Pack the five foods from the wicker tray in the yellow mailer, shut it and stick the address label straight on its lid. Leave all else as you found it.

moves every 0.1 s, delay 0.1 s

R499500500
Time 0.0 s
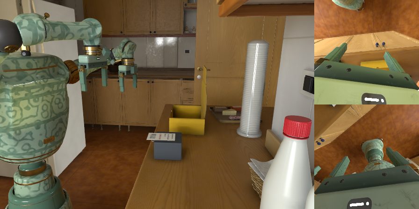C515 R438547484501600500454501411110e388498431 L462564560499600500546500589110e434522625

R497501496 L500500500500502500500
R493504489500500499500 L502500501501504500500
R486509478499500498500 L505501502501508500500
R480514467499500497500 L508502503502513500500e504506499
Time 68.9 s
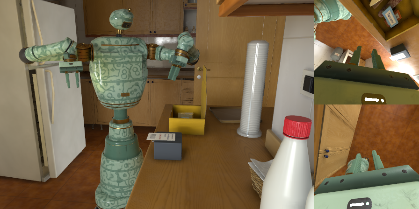C515 R393558548514594468408500461032e319520591 L519553570463592486542503409032e557526641

L501502504495502505500
hold
hold
L500500500500500500500
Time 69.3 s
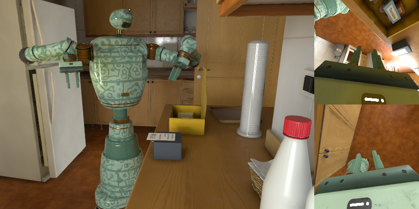C515 R393558548514594468408500461032e319520591 L519553571457588481540500408032e560532647

hold
hold
R501499501501500499500
R503500503502500498500
R506501505503501497500
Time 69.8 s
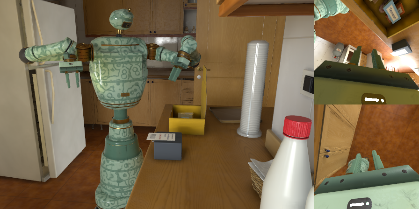C515 R393558548515594469408501461032e319520591 L520553571457588481540500408032e560532647

R510501507504501495500
R513500509506501494500
R515500511508501492500
R518500514509502490500
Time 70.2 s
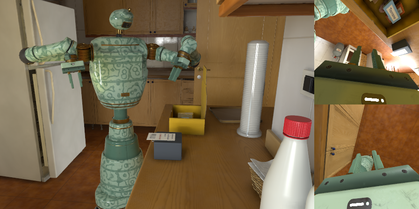C515 R398558552521595475408511463032e319520591 L520553571457588481540500408032e560532647

R521499516511502488500e502498498
R524496519513503487500e503497497
R526493520515505486500e502499497
R528490522518506485500e502500497
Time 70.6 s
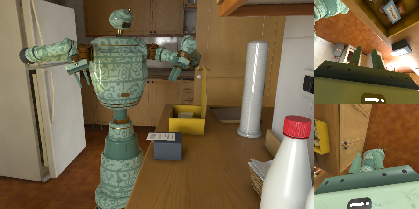C515 R407558559537592490410533470032e320520589 L519553571457588481540500408032e560532646

R530486523520506483500e502500497
R531482524522507482500e503500497
R532478523525509482500e502501497
R532471521528511482500e502500497
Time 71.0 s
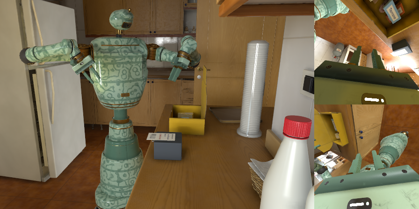C515 R420552568558581512420559493032e321520588 L519553571457588481540500408032e560532646

R532466519530512482500e503501496
R531461516533513482500e505501495
R529456510536514483500e503501496
R527452503539515484500e504500495
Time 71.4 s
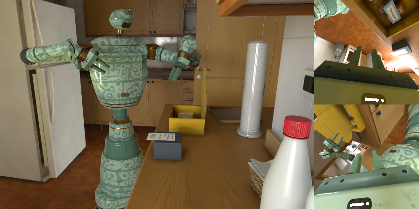C515 R433537576579553530439570537032e323520586 L520554571457588481540500408032e560532646

R525451497542516485500e504500495
R522451489544516486500e505502495
R518452480546516487500e505500495
R515455472549516488500e505499495
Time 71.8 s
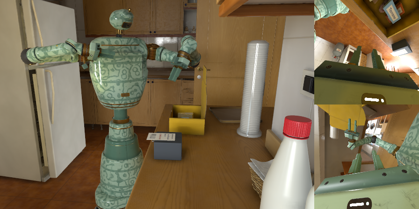C515 R444516573594515531465542584032e325521583 L520553571457588481540500408032e560532646

R512461464550516489500e505500495
R509469457551516491500e505500495
R506478449551517492500e505501495
R503487441549519492500e506500494
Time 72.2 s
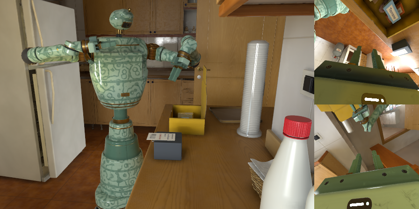C515 R448501557599486508489475596032e328520581 L520554571457588481540500408032e560532646

R498498436546522494500
R494510436545523497500
R491521440545523499500
R489531449545521501500e506500495
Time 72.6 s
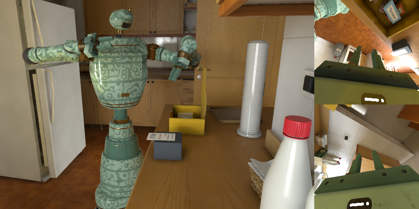C515 R448502531593487467509420559032e330520579 L520553571457588481540500408032e560532646

R487539460544519503500e506501495
R487546472543517505500e506501495
R487549483541515506500e506500495
R488548495539513507500e506499495
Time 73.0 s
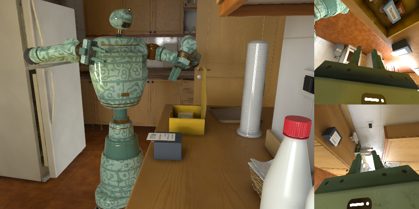C515 R443520515581520445521402495032e333520577 L520553571457588481540500408032e560532647

R488546505538511508500e506499495
R488542514536509509500e505498496
R488538520534507509500e507498495
R489533525531505510500e505499496
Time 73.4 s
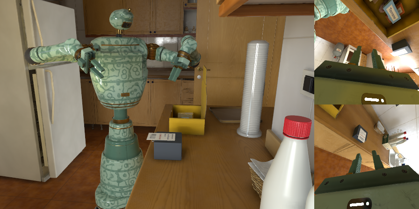C515 R438539518569557455526423442032e335520575 L520553571457588481540500408032e560532646

R489528528528503510500e507499495
R490521529526501509500e504498497
R490516530524500509500e504499497
R491511529521499508500e506499496
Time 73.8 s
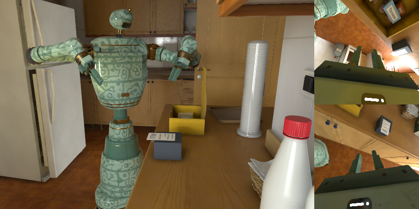C515 R433550530558579481531456415032e337519573 L520553571457588481540500408032e560532646

R491509527519499508500e506499496
R492506524516498507500e503499498
R492503522514498506500e503499498
R493501518512498505500e503499498
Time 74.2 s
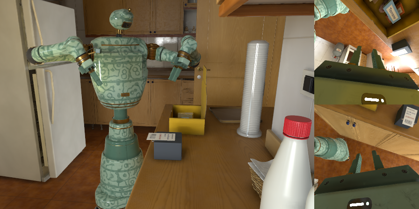C515 R429554541549587503536483408032e339519572 L520553571457588481540500408032e560532647

R495500515510498504500e503499498
R496500512507498503500e503499498
R496500509505498503500e503500498
R497499506
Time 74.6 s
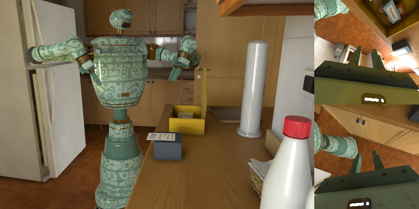C515 R427554547544588516538498408032e340519572 L520554571457588481540500408032e560532646

R499499503501499500500
hold
hold
hold
B501497505
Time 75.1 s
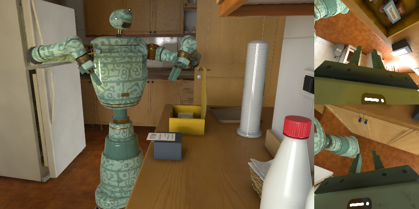C515 R427554548543588518540500408032e340519571 L520553571457588481540500408032e560532646

B503493513
L499500500 B505487523
B508482532
B510476542
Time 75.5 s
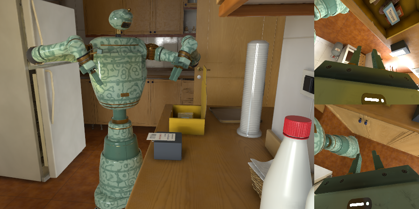C515 R429554546543588520543499410032e341519566 L521553573458588480543500410032e558532649

B512472550
B514468558
B516464564
B518461570
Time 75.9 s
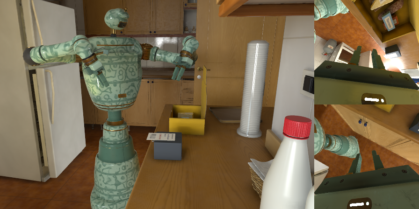C515 R439554537540588526555499417032e349519545 L526554577461588474555500417032e552532658

B519459575
B520457579
B521455581
B521454583
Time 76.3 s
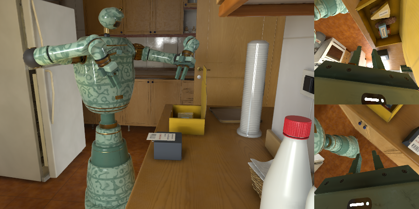C515 R456554527533588534572500431032e367519515 L532554584468588466572500431032e540532669

B521454583
B521455581
B520456579
B519458577
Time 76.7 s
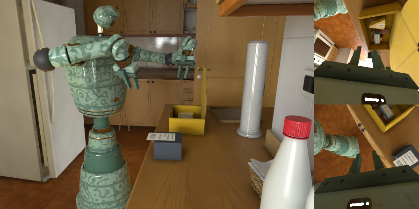C515 R476554520524588541587500450032e393519487 L536553594477588459587500450032e524532679

B518461571
B517464565
B515467560
B512471552
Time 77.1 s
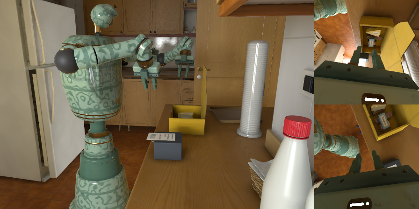C515 R496554518514588545595500470032e422519468 L539554604486588455595500470032e508532684

B510475544
B508480535
B506486525
B504491516
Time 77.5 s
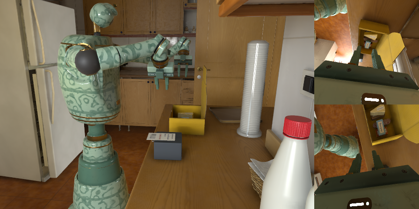C515 R508554519508588546599500483032e441519460 L539554610492588454599500483032e498532685

hold
hold
hold
R507498498 L506498500 B500500501
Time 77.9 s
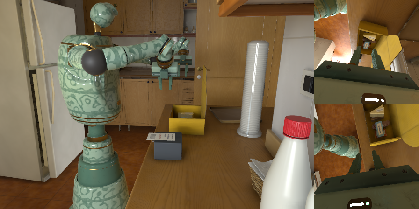C515 R511554520507588547599500486032e445519458 L539554611494588454599500486032e496532685

R517498494 L514496498
R530495491500501499500 L524491497
R540492489 L532487497
R547488490 L539485497499499500500
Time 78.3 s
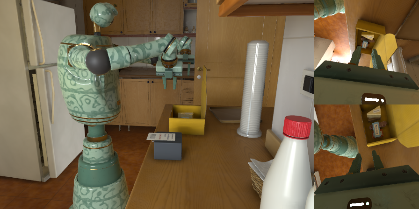C515 R518553518507588547599499486032e450518461 L545552611493588454599500486032e498530681

R551487492 L542489496
R554487494500501499500 L539502492
R553489497 L531514489
R547497499500500499500 L521516491
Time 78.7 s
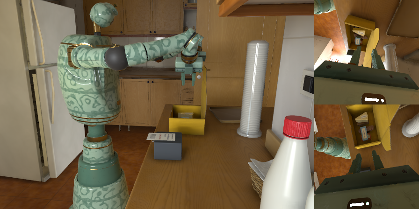C515 R539548514507588547599500485032e466516473 L562548609493588453599501487032e504523666

R540504501499499499500 L512512494
R531509502 L506507497
R521512502
R511511500499500499500 L500500500
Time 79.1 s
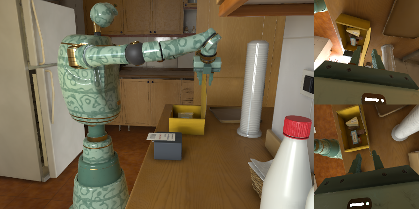C515 R556550514506588547599500487032e481513494 L568554606494588453599500487032e506522657

R504506499
hold
hold
hold
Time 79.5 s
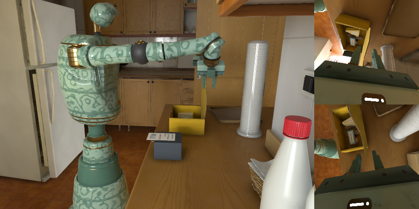C515 R558553514507588547599500487032e484512501 L568554606494588453599500487032e506523657

hold
hold
R499499500 L500499500
hold
R499499500 L500499499
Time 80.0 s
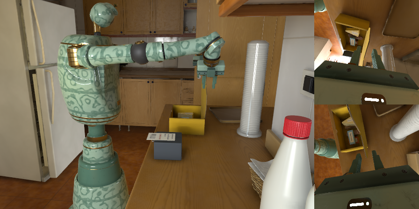C515 R559553514507588546599500487032e484512500 L569554606494588453599500487032e506523657

hold
hold
R499504502 L499504498500501500500
R497510505 L499510495
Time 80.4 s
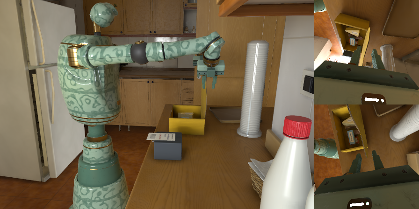C515 R558553514507588547599499487032e484512500 L569554606494588453599500487032e506522656

R496519508 L499517490500501500500
R496524510500501500500 L499522487
R498524512 L498523488
R500522512 L498521490
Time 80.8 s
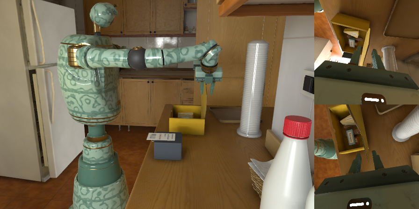C515 R557561518507588546599499486032e481518495 L568562602493588453599500486032e506526654

R501517511 L498517491
R500513508 L498513493
R500506503 L499506497
hold
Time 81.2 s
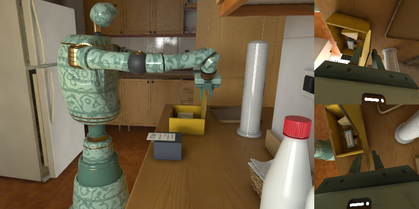C515 R558568522507588546599499486032e481523495 L568569598494588453599500486032e505530652

L499499500500501500500
hold
hold
R499499500500500500494 L500499500500500500494
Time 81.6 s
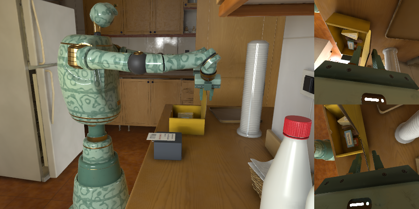C515 R558569522507588546599499486032e481523495 L568569598493588453599500485032e505530651

hold
R499500500500500500494 L499499500500500499494
hold
R499500500500500500494 L499500501500500500494
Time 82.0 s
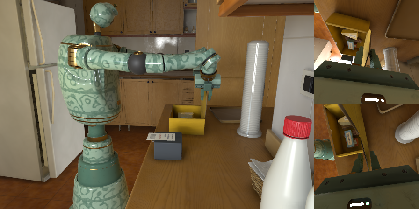C515 R558569522507588546599499486022e481523495 L568569598494588453599499485020e505530651

hold
R500499500500500500495 L500499500500500500495
hold
R499499501500500500497 L499499500500500500497
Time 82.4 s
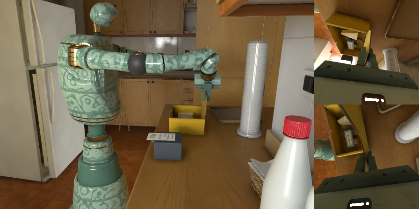C515 R558569522507588546599499486011e481523495 L568569598494588453599499485008e505530652

L499500500
R499499500500500500497 L499500500500500500497
hold
L499500500500499500500
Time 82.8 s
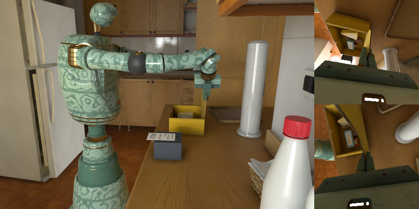C515 R558569522507588546599499486002e481523495 L568569598494588453599499485002e505530652

R499500500500503500500 L499500500500497500504
R498500500500506500500 L499500500500494500500
R496500500500509500504 L497500501500490500500
R495501501500512500500 L496500501500487500500
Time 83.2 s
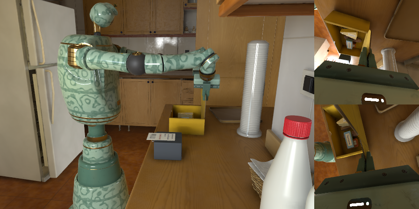C515 R558568522510588546598499480002e480523493 L568569598497588453600499491002e505531654

R494501501501516501500 L495500501500484500500
R493501502501518501500 L495500500500482500500
R493501502501518501500 L494500500500481500500
R493501503501518501500 L494500499500481500500
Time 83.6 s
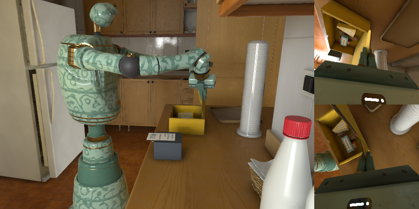C515 R556568523521588542591499458002e475525484 L565569598508588453599499515002e503536662

R493502504501519501500 L494499499500481501500
R493502504501519502500 L495499499500482501500
R493502504500518502500 L495499498500482501500
R494502505500518502500 L495499498501481500500
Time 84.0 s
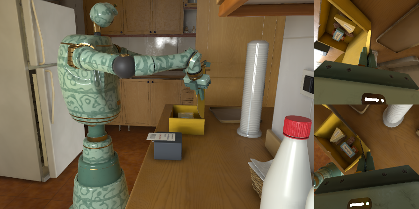C515 R554568524532588536576499435002e469524477 L563569597520588457591499541002e501538669

R494503505500518501500 L495499497501481500500
R494503505500518501500 L494500497500482500500
R494503506500518502500 L494500497500482500500
R494503506500518502500 L495500496500482500500
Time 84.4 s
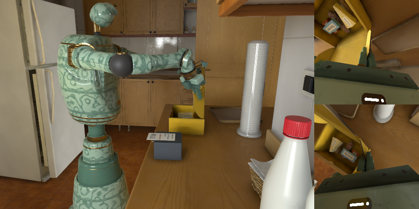C515 R552568526542587526555498417002e467523474 L561569596532587463577498564002e500538672

R495503506500518502500 L495499495500482500500
R495503506500518501500 L495499495500482500500
R495504506500517501500 L495500495500482499500
R495504507500517501500 L495500495500482499500
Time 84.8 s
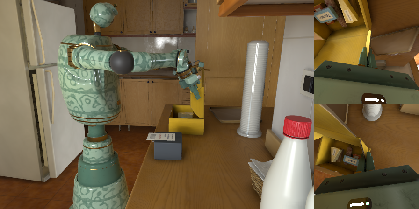C515 R550568528549586514531498405002e467520474 L559569595542587473557498582002e500537671

R495504507501518501500 L495500494500482499500
R495504507501518500500e508493509 L495500494499483499500
R495505507500517499500 L494500493499483498500
R494505507501517499500 L494500493499483497500
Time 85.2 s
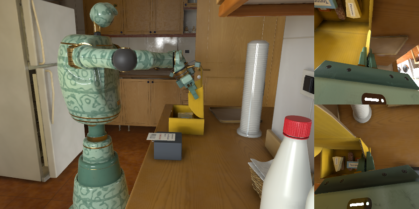C515 R549568530554584501504499400002e469518476 L557570593551585484532499595002e501536668

R493506507501516497500 L493501493498484496500
R492507508501515495500 L492503494498485494500
R489509507500512492500 L489505496497489491500
R487511506499508489500 L486507497497493488500
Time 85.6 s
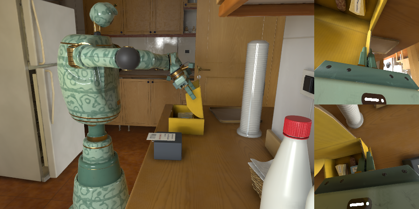C515 R547569533561579489480501402002e472517480 L554571591561579495508501600002e502537663

R485513505499504487500 L485509498498497486500
R484515504498501486500 L484510499499499485500
R485517503497499485500 L485512500499501484500e493516508
R486518503497498485500e496521498 L486514501500503483500
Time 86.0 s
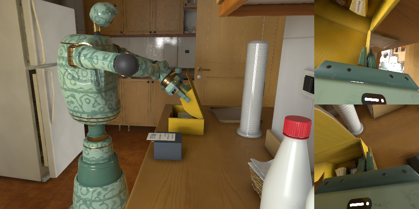C515 R541573534577562483475505403003e471523478 L548575591578562495502505600002e500544666

R487518502496498486500 L487515501501503484500
R488518502496498486500 L488515501501503485500
R490517501496498488500 L490514500502503486500
R492516501496498490500 L492513500502503488500
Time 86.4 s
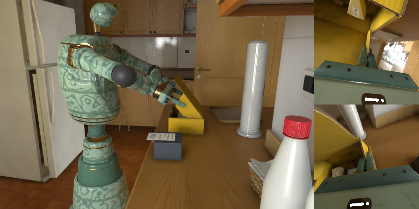C515 R535579535591539483480505402003e468533477 L543580593591539490508506600002e495551670

R494513501497498493500 L494511500502502491500
R496510501498499496500 L496507499503502495500
R497507501499499499500 L498504498503501498500
hold
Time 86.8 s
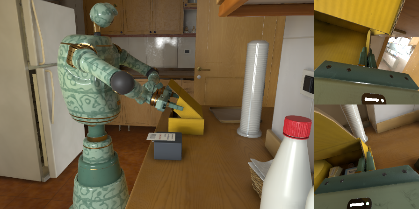C515 R533582535595526484482504402002e466540478 L541584593596526488511504599002e493556671

hold
R499504501
R499504501500500503528
hold
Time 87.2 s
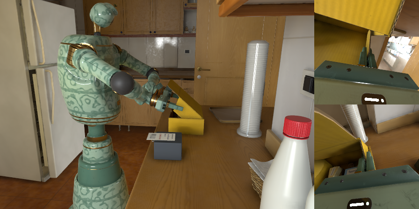C515 R533583535595526484482504402004e466541478 L541584593596526488511504599002e493556671

hold
hold
R499499500
R492499501e499499499
